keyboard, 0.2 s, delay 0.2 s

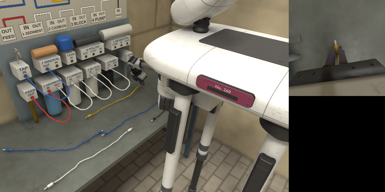R 10 800 1384, 29 90 33, 75 0 -66, 12. Base. Camera 855, 2 55 83, 100 -3 0

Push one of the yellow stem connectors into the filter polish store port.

> r34 s42 q5 x12
